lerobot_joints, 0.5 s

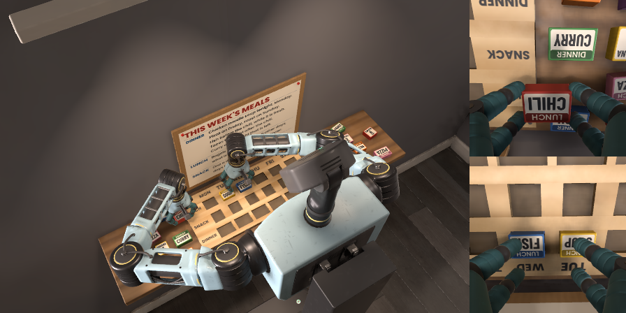R joints 61 11 -73 84 -120 95 157, 459 10 73, 0 1 -100, 0 100 1, 52, tips 19 -34 131, 19 35 131, -19 34 131, -19 -34 131. L joints 69 58 -84 107 -105 81 140, 445 247 69, 0 0 -100, -1 100 0, 44, tips 19 29 131, 19 -31 131, -19 -31 131, -19 30 131. Torso joints 814. Base. Camera -307 412 1461, 51 -27 -82, -49 -87 -3
{"right_j1.pos": 60.9, "right_j2.pos": 11.4, "right_j3.pos": -73.4, "right_j4.pos": 84.0, "right_j5.pos": -119.6, "right_j6.pos": 95.4, "right_j7.pos": 156.9, "right_grip.pos": 47, "right_thumb_x.pos": 18.7, "right_thumb_y.pos": -34.2, "right_thumb_z.pos": 130.7, "right_index_x.pos": 18.6, "right_index_y.pos": 34.5, "right_index_z.pos": 130.9, "right_middle_x.pos": -18.6, "right_middle_y.pos": 34.3, "right_middle_z.pos": 130.9, "right_ring_x.pos": -18.6, "right_ring_y.pos": -34.3, "right_ring_z.pos": 130.9, "left_j1.pos": 68.7, "left_j2.pos": 58.2, "left_j3.pos": -84.5, "left_j4.pos": 107.2, "left_j5.pos": -104.7, "left_j6.pos": 81.5, "left_j7.pos": 140.2, "left_grip.pos": 39, "left_thumb_x.pos": 18.6, "left_thumb_y.pos": 28.9, "left_thumb_z.pos": 130.8, "left_index_x.pos": 18.6, "left_index_y.pos": -31.3, "left_index_z.pos": 131.1, "left_middle_x.pos": -18.6, "left_middle_y.pos": -30.6, "left_middle_z.pos": 131.1, "left_ring_x.pos": -18.6, "left_ring_y.pos": 29.6, "left_ring_z.pos": 130.7, "t1.pos": 814.1, "forward.pos": 0.0, "left.pos": 0.0, "turn_left.pos": 0.0}

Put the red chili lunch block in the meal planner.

{"right_j1.pos": 56.4, "right_j2.pos": 40.2, "right_j3.pos": -67.6, "right_j4.pos": 102.5, "right_j5.pos": -114.7, "right_j6.pos": 94.5, "right_j7.pos": 149.3, "right_grip.pos": 47, "right_thumb_x.pos": 18.7, "right_thumb_y.pos": -34.5, "right_thumb_z.pos": 130.7, "right_index_x.pos": 18.6, "right_index_y.pos": 34.2, "right_index_z.pos": 131.0, "right_middle_x.pos": -18.6, "right_middle_y.pos": 33.9, "right_middle_z.pos": 130.9, "right_ring_x.pos": -18.6, "right_ring_y.pos": -34.3, "right_ring_z.pos": 130.9, "left_j1.pos": 70.9, "left_j2.pos": 36.4, "left_j3.pos": -86.0, "left_j4.pos": 100.9, "left_j5.pos": -106.5, "left_j6.pos": 85.8, "left_j7.pos": 155.2, "left_grip.pos": 26, "left_thumb_x.pos": 18.6, "left_thumb_y.pos": 12.4, "left_thumb_z.pos": 126.5, "left_index_x.pos": 18.6, "left_index_y.pos": -5.1, "left_index_z.pos": 123.4, "left_middle_x.pos": -18.6, "left_middle_y.pos": -5.3, "left_middle_z.pos": 123.4, "left_ring_x.pos": -18.6, "left_ring_y.pos": 5.3, "left_ring_z.pos": 123.2, "t1.pos": 815.1, "forward.pos": 0.0, "left.pos": -0.1, "turn_left.pos": 0.0}
